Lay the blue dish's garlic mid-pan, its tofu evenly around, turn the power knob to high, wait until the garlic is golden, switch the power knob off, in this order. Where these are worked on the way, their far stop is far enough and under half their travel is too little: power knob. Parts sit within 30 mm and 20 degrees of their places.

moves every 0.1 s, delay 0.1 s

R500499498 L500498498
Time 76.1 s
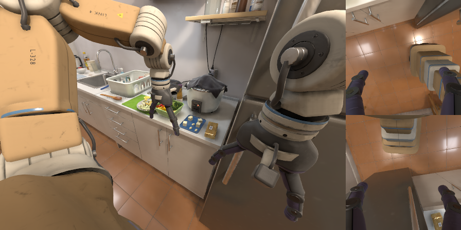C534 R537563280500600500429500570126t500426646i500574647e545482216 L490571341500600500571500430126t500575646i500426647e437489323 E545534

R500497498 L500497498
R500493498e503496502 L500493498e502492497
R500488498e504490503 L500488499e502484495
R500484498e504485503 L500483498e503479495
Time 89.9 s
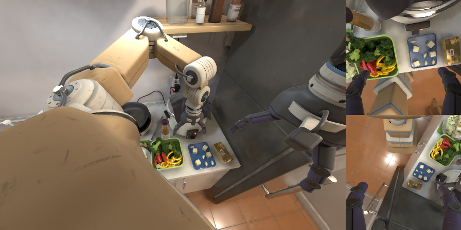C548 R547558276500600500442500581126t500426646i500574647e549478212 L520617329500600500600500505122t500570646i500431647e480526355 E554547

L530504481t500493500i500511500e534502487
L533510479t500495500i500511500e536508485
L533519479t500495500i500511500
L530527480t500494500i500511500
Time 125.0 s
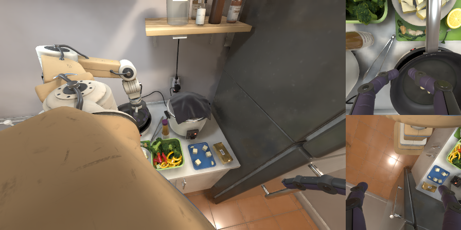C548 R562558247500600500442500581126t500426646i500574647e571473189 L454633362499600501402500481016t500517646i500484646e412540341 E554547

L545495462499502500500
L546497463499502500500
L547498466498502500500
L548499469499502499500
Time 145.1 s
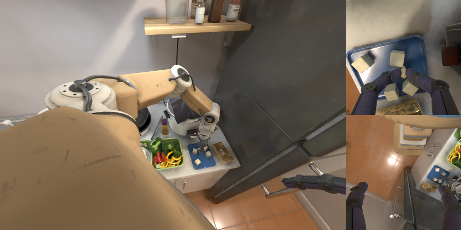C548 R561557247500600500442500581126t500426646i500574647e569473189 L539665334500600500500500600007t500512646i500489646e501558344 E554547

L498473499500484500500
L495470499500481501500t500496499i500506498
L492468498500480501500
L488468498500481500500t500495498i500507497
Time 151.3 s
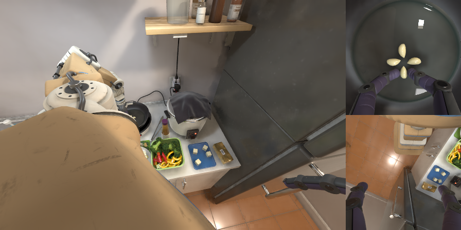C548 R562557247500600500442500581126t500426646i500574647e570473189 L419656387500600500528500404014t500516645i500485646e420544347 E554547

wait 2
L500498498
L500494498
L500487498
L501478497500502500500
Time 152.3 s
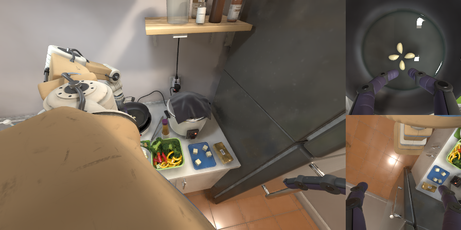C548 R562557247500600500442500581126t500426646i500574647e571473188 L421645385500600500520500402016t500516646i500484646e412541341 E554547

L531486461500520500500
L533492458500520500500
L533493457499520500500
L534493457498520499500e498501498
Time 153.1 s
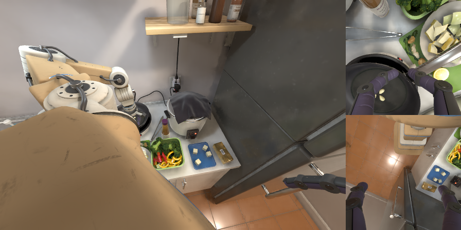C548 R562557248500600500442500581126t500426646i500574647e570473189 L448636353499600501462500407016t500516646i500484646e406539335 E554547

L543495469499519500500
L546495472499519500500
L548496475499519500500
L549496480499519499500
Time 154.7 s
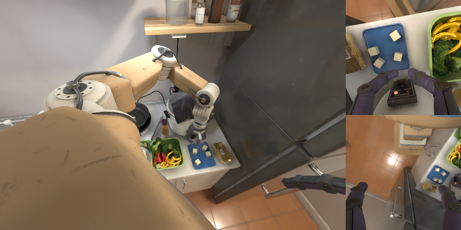C548 R561558248500600500442500581126t500426646i500574647e569473189 L530643332499600499400499499016t500516646i500483646e489546353 E554547

L502524499501514499500
L499515499500509499500
L499506499500504499500
hold
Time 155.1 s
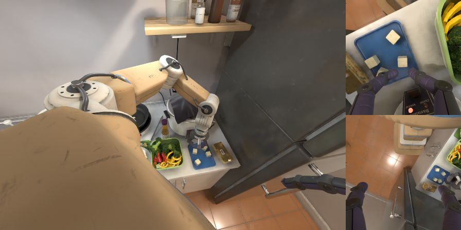C548 R561558247500600500442500581126t500426646i500574647e569473189 L532654332499600499402499520016t500516646i500483646e493553350 E554547

hold
hold
L499506498t500509500i500492500
L499515498
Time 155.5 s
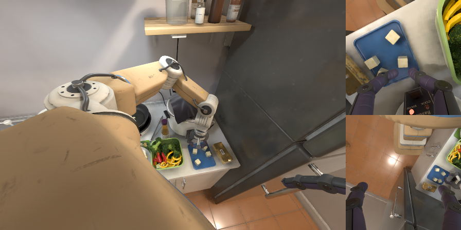C548 R561558247500600500442500581126t500426646i500574647e569473189 L533655332500600500402500520017t500517646i500483646e493553350 E554547

L499521498500499500500
L500522499
L499520499
L499516498
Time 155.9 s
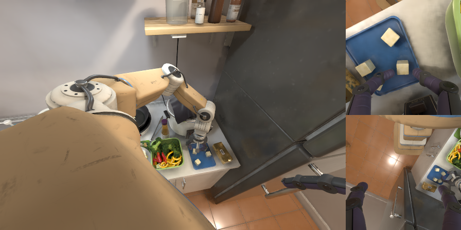C548 R561558247500600500442500581126t500426646i500574647e569473189 L532665332500600499402500519033t500525646i500476646e494559348 E554547

L500511498
L500507499
hold
hold
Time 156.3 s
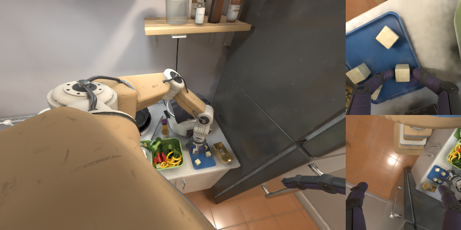C548 R561558247500600500442500581126t500426646i500574647e569473189 L532670332500600499402500519033t500525646i500476646e495563346 E554547

hold
Lt500496500i500504500
hold
Li500504500
Lt500496500i500504500
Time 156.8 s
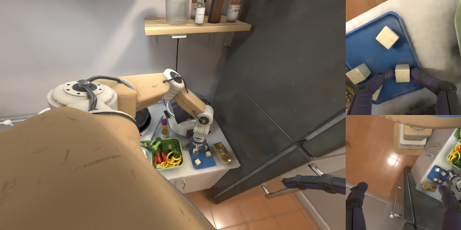C548 R561558247500600500442500581126t500426646i500574647e569473189 L533670332500600499402500519027t500522645i500479646e495563346 E554547

Li500504500
Lt500496500i500504500
Lt500499500i500502500
Lt500497499i500506498
hold
Lt500496499i500507498
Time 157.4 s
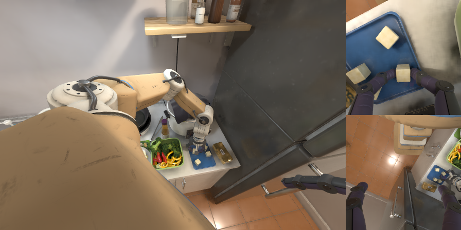C548 R561558247500600500442500581126t500426646i500574647e569473189 L533669332500600499402500519022t500519646i500481647e495563346 E554547

hold
Lt500496499
hold
L499496498
L499491498
L499484499
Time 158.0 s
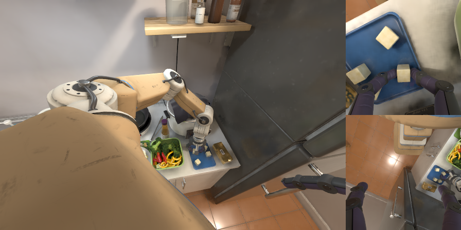C548 R561558247500600500442500581126t500426646i500574647e569473189 L532669332500600499402500519019t500519646i500483646e495562346 E554547

L499476500
L498468500501501500500e498479508
L495460500500503501500e495473510
L488454500500503501500e489470512
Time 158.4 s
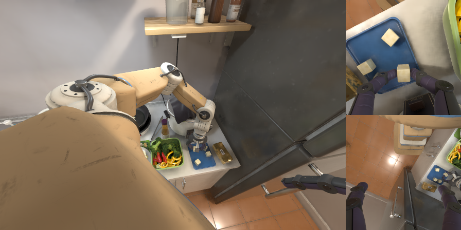C548 R561557247500600500442500581126t500426646i500574647e569473189 L532660332501600500402501520019t500518646i500483646e493556349 E554547

L479452502500503501500
L469456504500503501500
L459465505500503501500
L451475506500503501500
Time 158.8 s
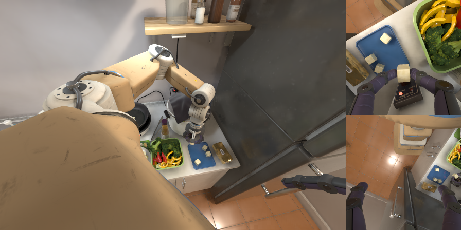C548 R561558247500600500442500581126t500426646i500574647e569473189 L524640333500600500403500525019t500518646i500483646e483544356 E554547

L446485507499503501500
L445493508499502501500
L444497509500502501500
L445499511500503501500t500495499
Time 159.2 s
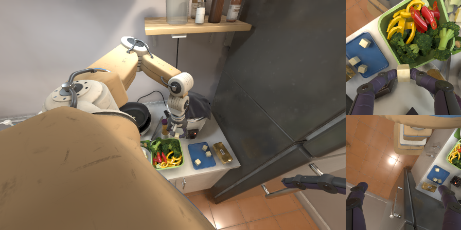C548 R562557247500600500442500581126t500426646i500574647e570473189 L502633337501600500404501528019t500518646i500483646e460540360 E554547

L445500514500503501500
L448500518500503500500
L449501523500503500500
L453502527500503501500
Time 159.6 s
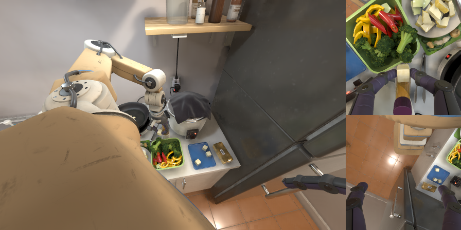C548 R562557247500600500442500581126t500426646i500574647e570473189 L479634344501600500406501533018t500518646i500483646e432541354 E554547

L456502532501503501500
L460502536501503501500e473504479
L462503540501503501500e482505485
L466504543501503500500
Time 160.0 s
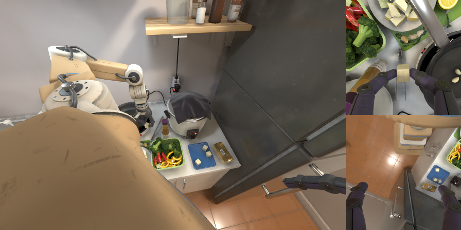C548 R562557247500600500442500581126t500426646i500574647e570473189 L460635358500600499407500537018t500517646i500483646e415542343 E554547

L469504545501503500500
L472504546501503501500
L473504547501503501500
L474505547501503501500
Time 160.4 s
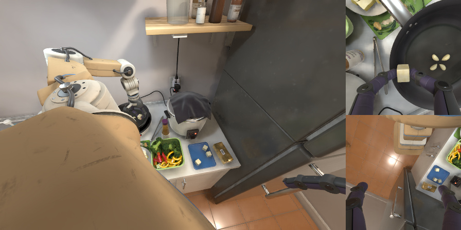C548 R562557247500600500442500581126t500426646i500574647e570473189 L445638377500600499409501540018t500517646i500483646e414542343 E554547

L474506547501503501500
L477511542502503501500
L485521531502503500500
L492527518
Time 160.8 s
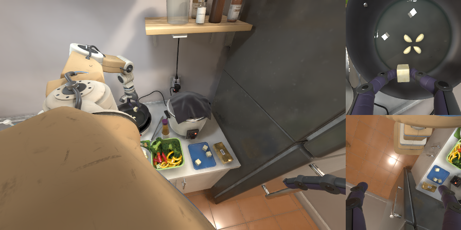C548 R562557247500600500442500581126t500426646i500574647e570473188 L434642397500600498410501544018t500517646i500483646e427543351 E554547

L497526506502502501500
L500521499
L502513497
L502506497
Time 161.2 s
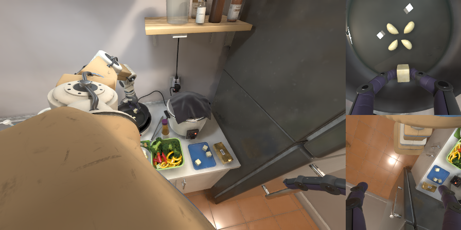C548 R562557247500600500442500581126t500426646i500574647e570473188 L431653402500600500412500547018t500517646i500483646e436551354 E554547

L502502498
L501499498500500500500
hold
L500499498
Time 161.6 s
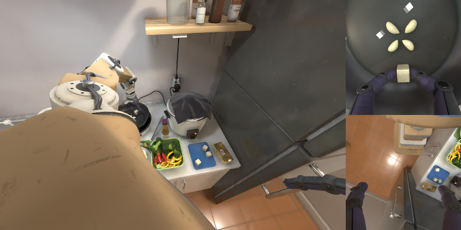C548 R562557247500600500442500581126t500426646i500574647e570473188 L431655402500600500412500547018t500517646i500483646e437552354 E554547

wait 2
L500498498t500498499i500503499
Lt500501500i500501500
L500497498t500502500i500498500
Lt500504500i500496500
Lt500507500i500493500
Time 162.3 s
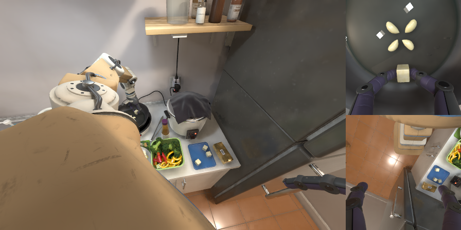C548 R562557247500600500442500581126t500426646i500574647e570473189 L431655402500600500412500547020t500519646i500482646e437552354 E554547

hold
Lt500503500i500497500
hold
hold
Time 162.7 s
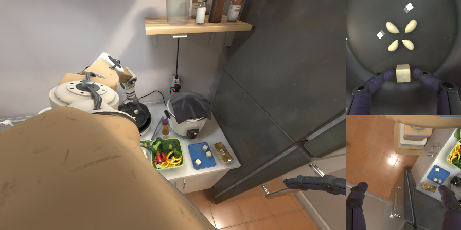C548 R562557247500600500442500581126t500426646i500574647e570473188 L431655402500600500412500547033t500525646i500476646e437552354 E554547

hold
L500497497
L501497497
hold
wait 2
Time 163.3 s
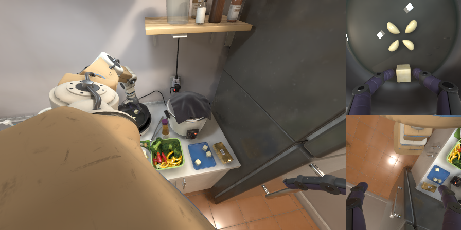C548 R562557247500600500442500581126t500426646i500574647e570473188 L432655402500600500412500547033t500525646i500476646e437552354 E554547

hold
L500490498
L500481498500501500500
L501472496500504500500
L503467493500507500500
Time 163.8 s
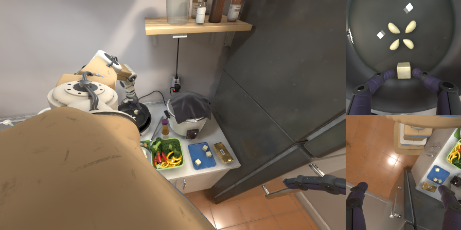C548 R562557247500600500442500581126t500426646i500574647e570473188 L432651402500600500412500547033t500525646i500476646e435549354 E554547

L509466481499511500500
L516468469498514501500
L523476458498516501500
L526485452498516501500
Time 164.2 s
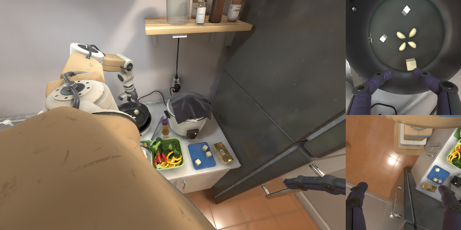C548 R562557247500600500442500581126t500426646i500574647e570473188 L436638395499600500420500560033t500525646i500476646e424542349 E554547

L527490451498515501500
L528492451498515501500
L529492450498516501500
L529492451498516500500
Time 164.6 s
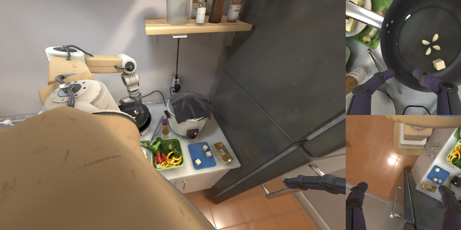C548 R562557247500600500442500581126t500426646i500574647e570473189 L448633376497600499436499577033t500525646i500476646e415542343 E554547

L532492452498516500500
L535493453498516501500
L538493457498515501500
L541494461497515501500
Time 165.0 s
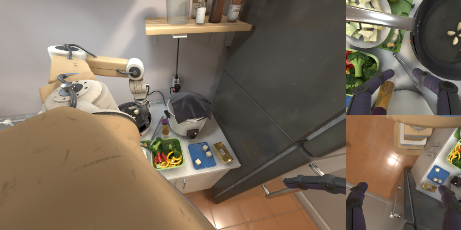C548 R562557247500600500442500581126t500426646i500574647e570473189 L461630356495600499457498590033t500525646i500476646e418541346 E554547

L545495465498515501500
Re500501502 L549495469498516501500e564491525
L551495474498516501500e571484519
L552495481499515501500e571483511
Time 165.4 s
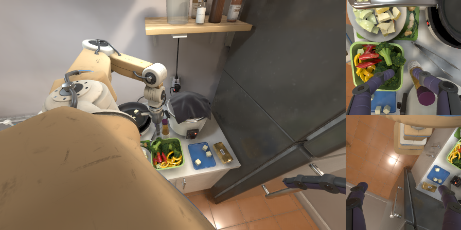C548 R562557247500600500442500581126t500426646i500574647e570473189 L481628342493600499478500598033t500525646i500476646e440539357 E554547

L554497486499515501500e572484502
L553497491500515501500e562488497
L555497495500516501500e558492492
L554498497500516501500
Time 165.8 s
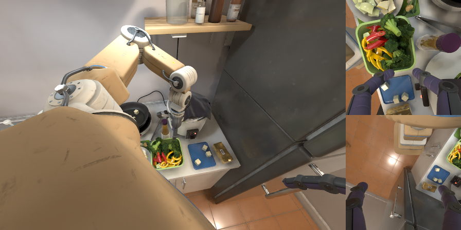C548 R562557247500600500442500581126t500426646i500574647e570473189 L503627337491600500501500600033t500525646i500476646e470532359 E554547

L556500499500516500500
L554502500500515500500
L552509500501515500500
L549517500501515500500
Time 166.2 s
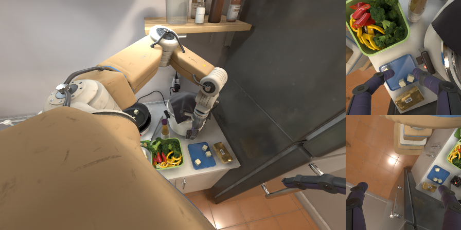C548 R562557247500600500442500581126t500426646i500574647e569473189 L527628337489599502525501597033t500525646i500476646e492532352 E554547

L542529500501516500500
L532537500501516500500
L521540500502516500500
L510536499502515500500
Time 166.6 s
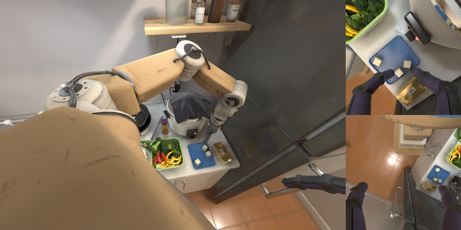C548 R561557247500600500442500581126t500426646i500574647e569473189 L546640337488599505547502588033t500525646i500476646e510540340 E554547

L503529500501512499500
L499521500501509499500
L498511500501505499500
hold
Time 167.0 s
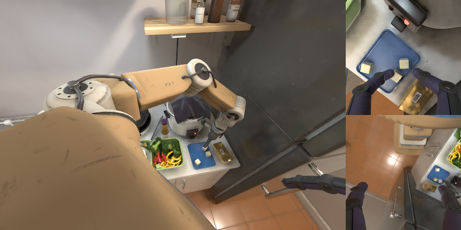C548 R561557247500600500442500581126t500426646i500574647e569473189 L549653337489599508562501578033t500525646i500476646e515549333 E554547

hold
hold
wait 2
L498499500
hold
